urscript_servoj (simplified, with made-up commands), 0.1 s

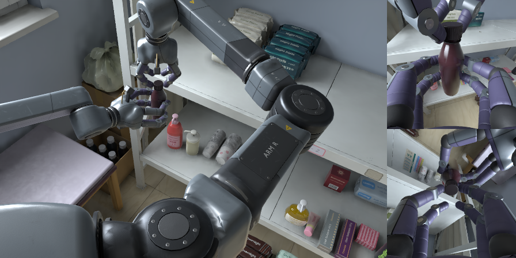R joints 82 59 -74 85 -104 85 124, 717 -325 657, 27 -4 -96, 17 99 0, 28, tips 22 -23 176, 22 24 176, -22 18 176, -22 -16 176. L joints 75 10 -96 71 -137 6 -55, 697 -321 563, 48 -82 -31, -86 -50 -2, 39, tips 22 28 175, 22 -30 175, -22 -31 175, -22 30 175. Torso joints 589. Camera -98 -192 1299, 65 -21 -73, -25 -97 5
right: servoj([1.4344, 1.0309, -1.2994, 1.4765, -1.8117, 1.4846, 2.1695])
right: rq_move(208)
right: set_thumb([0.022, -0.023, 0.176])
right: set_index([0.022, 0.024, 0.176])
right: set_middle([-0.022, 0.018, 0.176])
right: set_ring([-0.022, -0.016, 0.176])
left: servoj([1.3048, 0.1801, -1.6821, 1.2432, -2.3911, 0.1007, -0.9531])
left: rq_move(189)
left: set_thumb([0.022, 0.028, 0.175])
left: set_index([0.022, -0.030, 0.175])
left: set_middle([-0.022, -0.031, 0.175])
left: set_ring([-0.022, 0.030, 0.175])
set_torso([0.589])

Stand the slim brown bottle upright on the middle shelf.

right: rq_move(209)
right: set_thumb([0.022, -0.024, 0.176])
right: set_index([0.022, 0.023, 0.175])
right: set_middle([-0.022, 0.013, 0.176])
right: set_ring([-0.022, -0.011, 0.176])
left: servoj([1.3041, 0.1813, -1.6808, 1.2446, -2.3915, 0.1010, -0.9534])
left: rq_move(214)
left: set_thumb([0.022, 0.010, 0.168])
left: set_index([0.022, -0.001, 0.164])
left: set_middle([-0.022, 0.001, 0.163])
left: set_ring([-0.022, 0.000, 0.163])
